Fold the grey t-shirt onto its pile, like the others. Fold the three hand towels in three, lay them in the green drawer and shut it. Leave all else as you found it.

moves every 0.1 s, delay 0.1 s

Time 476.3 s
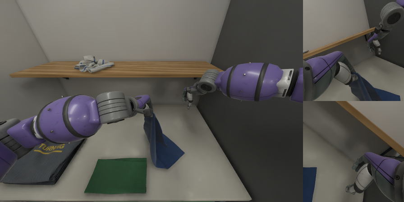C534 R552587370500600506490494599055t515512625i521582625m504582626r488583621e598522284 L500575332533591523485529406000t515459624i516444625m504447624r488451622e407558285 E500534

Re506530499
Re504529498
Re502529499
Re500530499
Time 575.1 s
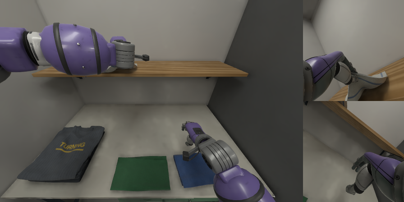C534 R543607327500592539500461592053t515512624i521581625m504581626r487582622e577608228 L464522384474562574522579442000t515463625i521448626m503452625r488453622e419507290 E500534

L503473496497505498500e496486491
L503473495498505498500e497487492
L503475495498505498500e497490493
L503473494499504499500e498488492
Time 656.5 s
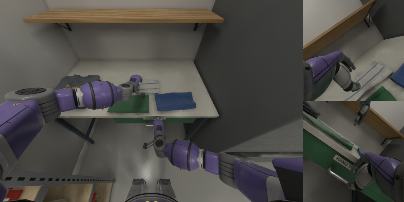C551 R508667324500590543500457590032t515523624i521571625m504570625r487571622e569599254 L480618376508588547486548413044t515483625i521424626m504424625r487423622e416559290 E500552

R501500501
R502500501
hold
hold
hold
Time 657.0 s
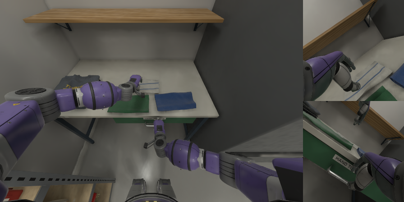C551 R509667325500590543500457590032t515523624i521571625m504570625r487571622e570599254 L480618376508588547486548413044t515483625i521424626m504424625r487423622e416559290 E500552

Le500506497
Le499517491
Le500525486
Le502527484
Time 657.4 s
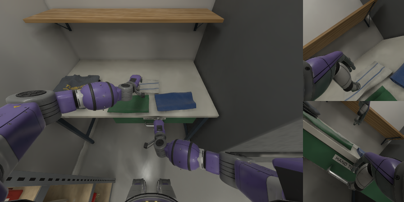C551 R509667324500590543500457590032t515523624i521571625m504570625r487571622e570599254 L480618376508588547486548413044t515483625i521424626m504424625r487423622e416562289 E500552

Le505527483
Le507528483
Le509527483
Le511526483
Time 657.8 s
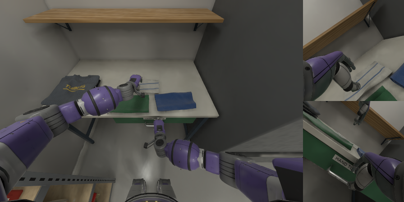C551 R509667325500590544500456590032t515523624i521571625m504570625r487571622e570599254 L480618376508588547486548413044t515483625i521424626m504424625r487423622e417573282 E500552

Le514525483
Le517525483
Le519524484
Le521522484
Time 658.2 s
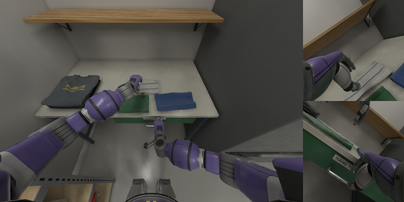C551 R509667324500590543500457590032t515523624i521571625m504570625r487571622e570599254 L480618376508588547486548413044t515483625i521424626m504424625r487423622e423583275 E500552

Le522520485
hold
hold
hold
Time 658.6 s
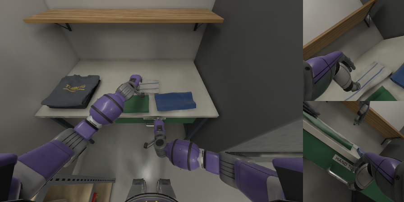C551 R509667325500590544500456590032t515523624i521571625m504570625r487571622e570599254 L480618376508588547486548413044t515483625i521424626m504424625r487423622e430591270 E500552

hold
R495506501t500502500i500499500r500499500
R491511503t500507499i500496500m500498500r500497500
R490514504t500502500i500499500m500499500
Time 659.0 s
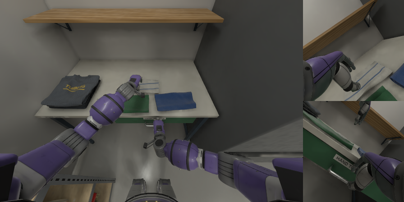C551 R508669325500590544500456590031t515524624i521570625m504570625r487571622e569599254 L480618376508588547486548413044t515483625i521424626m504424625r487423622e430591270 E500552

R494513505t500506499i500497499m500498499
R497512505t500498500i499500500m500499500
R499512505m500499500
R499512505i500500501
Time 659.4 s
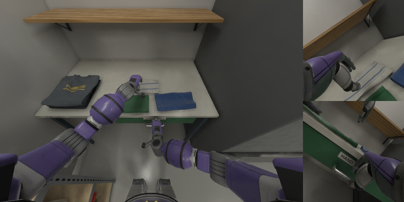C551 R505674327500590544500456590025t515528624i521568625m504569625r487568622e562600255 L480618376508588547486548413044t515483625i521424626m504424625r487423622e430591270 E500552

R500512505
R500511505
R501510505
R500506504
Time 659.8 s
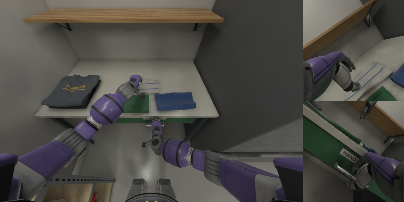C551 R505679329500590544500456590027t515526624i521567626m504568625r487568622e558600256 L480618376508588547486548413044t515483625i521424626m504424625r487423622e430591270 E500552

hold
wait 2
Rt500503500i500497499m500496500r500497500
Rt500505500i500495499m500499500
Rt500501500i500497499m500499500
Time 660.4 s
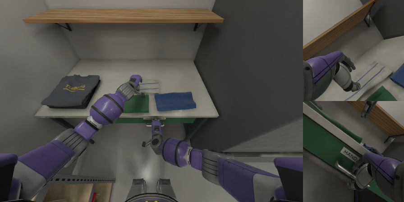C551 R505680330500590543500457590026t515526624i521567626m504568625r487568622e556600257 L480618376508588547486548413044t515483625i521424626m504424625r487423622e430591270 E500552

Rt500501500m500499500
Rt501508498i500495499m500496499
Rt500501500i500501500m499500500
Rt500506499i500497500m500499500
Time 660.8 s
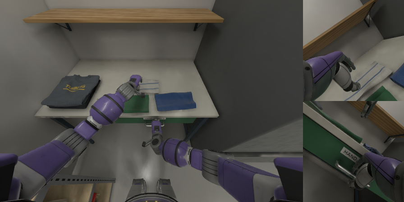C551 R505680330500590543500457590016t516532623i521562624m504564625r487565622e556600257 L480618376508588547486548413044t515483625i521424626m504424625r487423622e430591270 E500552

Rt499496501i500503501
Rt499498501i500501501r500496500
Rt500503500i500499500m500498500
Rt500500501i500498500r500497500
Rt500504499i500497499m500499500
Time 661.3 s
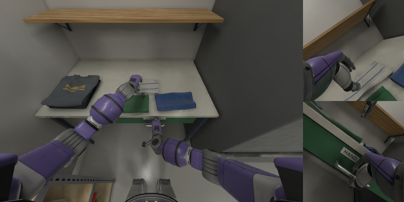C551 R505680330500590543500457590018t515531624i521563625m504564625r487562622e556600257 L480618376508588547486548413044t515483625i521424626m504424625r487423622e430591270 E500552

Rt501510497i500493498m500497499
Rt500501500i499500500m500500501
Rt501506498i500497499m500498499r500496500
R500500500t501515494i499491497m500496498
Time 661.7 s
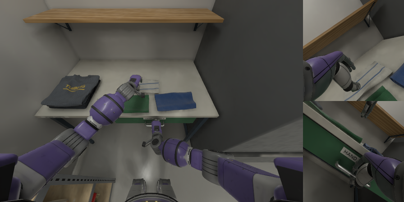C551 R505680330500590543500457590010t515536623i521560625m504562625r487562622e556600257 L480618376508588547486548413044t515483625i521424626m504424625r487423622e430591270 E500552

Rt503526488i499485494m500492496r500496500
Rt503524490m500494498r501493497
Rt503522490r501492497
Rt503521491i500487495
Rt503523490i500486495m501494498r501494497
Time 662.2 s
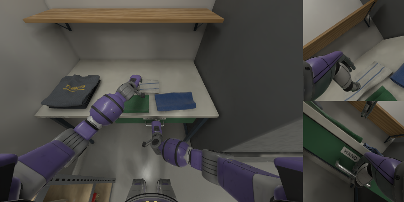C551 R505680330500590543500457590004t515539622i520557624m504559624r487559622e556600257 L480618376508588547486548413044t515483625i521424626m504424625r487423622e430591270 E500552

Rt503524489r501493497
hold
hold
hold
hold
Rt503525489i500486495m500494498r501494498
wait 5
R499498499
hold
hold
R499498497
R499498495
R499498493
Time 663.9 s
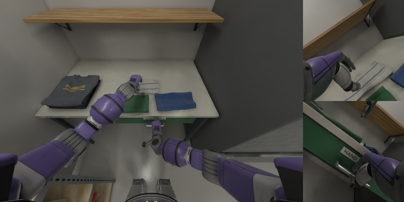C551 R506680329500590543500457590004t516539623i521557625m504558625r488559622e556600257 L480618376508588547486548413044t515483625i521424626m504424625r487423622e430591270 E500552

R499498493
hold
hold
hold
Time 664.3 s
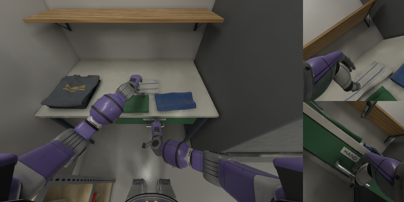C551 R505680328500590543500457590004t516539623i521557625m504558625r488559622e557601256 L480618376508588547486548413044t515483625i521424626m504424625r487423622e430591270 E500552

R499498492
R499498486
R499498481i499485493m500493496r500493497
R499498482e507501494
R499498482
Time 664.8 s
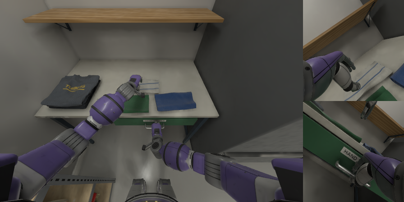C552 R506680324500590543500457590004t516539623i521557625m504558625r487559622e558601253 L480618376508588547486548413044t515483625i521424626m504424625r487423622e430591270 E500552

R499498483
R499498482
R499498482
R499498482
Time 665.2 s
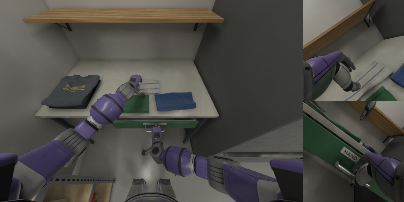C552 R505680318500590543500457590003t515539623i520557625m504558624r487559622e560602251 L480618376508588547486548413044t515483625i521424626m504424625r487423622e430591270 E500552

R499498483
R499498488
hold
hold
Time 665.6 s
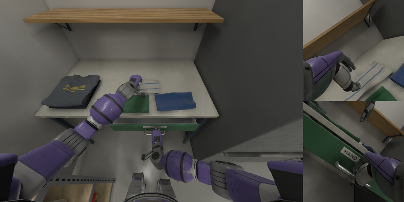C551 R505680313500590543500457590003t515539623i520557625m504558624r487559622e562603248 L480618376508588547486548413044t515483625i521424626m504424625r487423622e430591270 E500552

hold
B496500500
B484500500
B468500500
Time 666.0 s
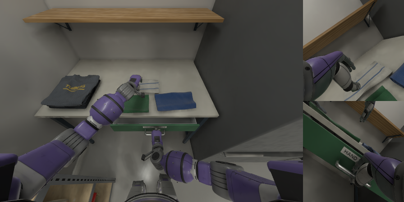C552 R505680312500590543500457590003t515539623i520557625m504558624r487559622e562602248 L480618376508588547486548413044t515483625i521424626m504424625r487423622e430591270 E500552

B454500499
B445500499
B444500499
B451500499
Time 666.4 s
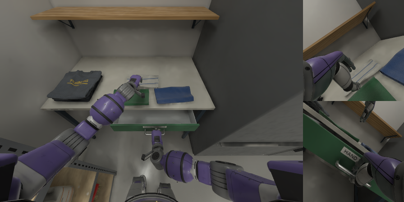C551 R505681313500590543500457590003t515540623i520557625m504559624r487560622e562603251 L480618376508588547486548413044t515483625i521424626m504424625r487423622e430591273 E500552

B466500499
B483500500
hold
hold
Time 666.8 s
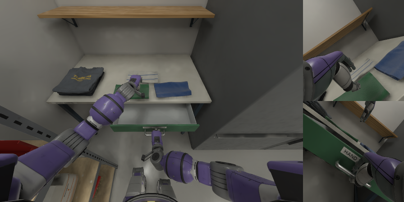C551 R505681313500590544500456590003t515539623i520557625m504558624r487559622e562603249 L480617376508588548486548414044t515483625i521424626m504424625r487423622e430591271 E500552

hold
Rt502526488i500488495m500495498
hold
hold
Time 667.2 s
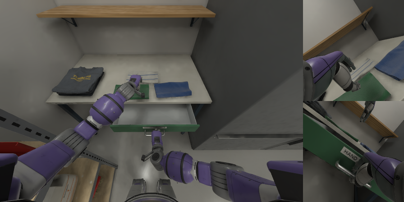C551 R505681312500590543500457590003t515539623i521555624m504557623r487558622e562603248 L480618376508588547486548413044t515483625i521424626m504424625r487423622e430591270 E500552

hold
R500500496
R500500493
R500500490
R500499488
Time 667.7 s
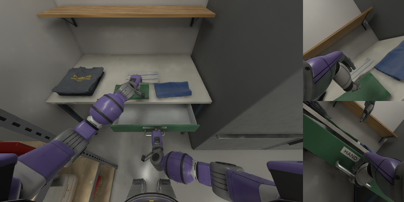C551 R505681311500590544500456590002t515539623i521556624m504557624r487559622e562603247 L480618376508588547486548413044t515483625i521424626m504424625r487423622e430591270 E500552

R500499487
R500499488
hold
R500499495
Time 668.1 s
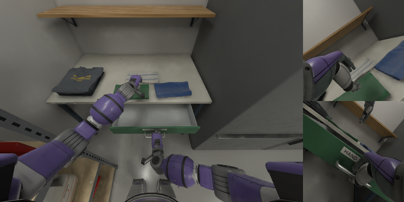C551 R505681308500590544500456590002t515539623i521556624m504557624r487559622e563603245 L480618376508588547486548413044t515483625i521424626m504424625r487423622e430591270 E500552

hold
hold
R500499494
R500499490
R500499488
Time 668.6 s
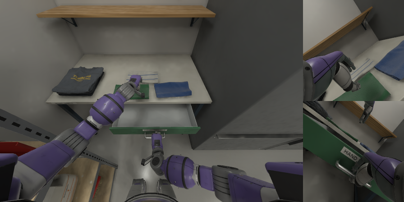C551 R505681307500590544500456590002t515540623i521556624m504557624r487559622e563603245 L480618376508588547486548413044t515483625i521424626m504424625r487423622e430591270 E500552

R500499488
R500499488
R500499488
hold
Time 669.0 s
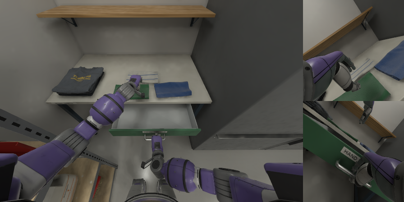C551 R505681303500590544500456590002t515540623i521556624m504557624r487559622e564603243 L480618376508588547486548413044t515483625i521424626m504424625r487423622e430591270 E500552

R500499495
hold
hold
R500499494
R500499490
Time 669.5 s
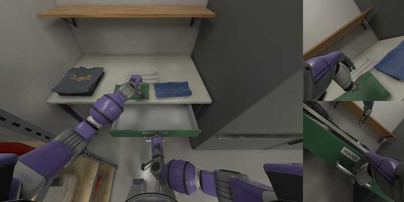C551 R505681302500590544500456590002t515540623i521556624m504557624r487559622e564604242 L480618376508588547486548413044t515483625i521424626m504424625r487423622e430591270 E500552

R500499487
R500499487
R500499488
R500499489
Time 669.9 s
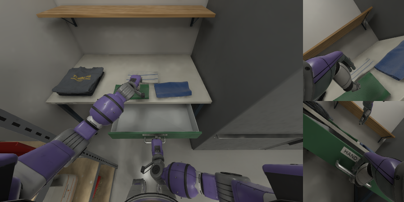C551 R505681298500590544500456590002t515540623i521556624m504557624r487559622e564604240 L480618376508588547486548413044t515483625i521424626m504424625r487423622e430591270 E500552

R500499492
hold
hold
R500499493
R500499490
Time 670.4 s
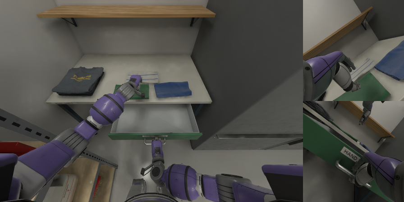C551 R505681297500590544500456590002t515540623i521556624m504557624r487559622e565604239 L480618376508588547486548413044t515483625i521424626m504424625r487423622e430591270 E500552

R500499487
R500499487
R500499487e502500498
R500499489e502500498
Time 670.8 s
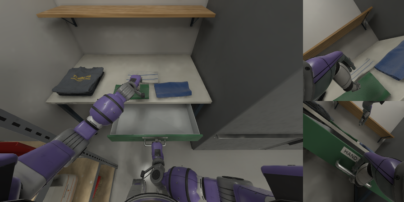C551 R505681293500590544500456590002t515540623i521556624m504557624r487559622e565604237 L480618376508588547486548413044t515483625i521424626m504424625r487423622e430591270 E500552

R500499492
hold
hold
Rt503525488i498486494r502493497
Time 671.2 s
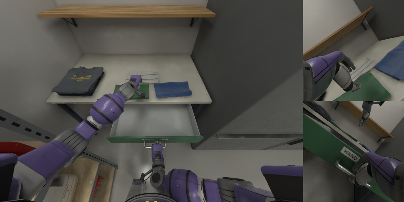C551 R505681291500590544500456590002t515540623i521556624m504557624r487559622e566604237 L480618376508588547486548413044t515483625i521424626m504424625r487423622e430591270 E500552

Rt503522490i499488495m501495498r502494498
Rt502516494i499491497m501497499r501495498
R500499498t501511496i500494498m500498499r500496499
R500500499t500504499i499498500m500499500r500499499
Rt500501500i499500500m499500500r500500499
Rt500499500i500501500m500501500r500501500
Rt500499499i500501499m500502499r500502500
R500500500t500498499i500502499m500502499r500502500
R500500500t500498499i500503499m500503499r500503500
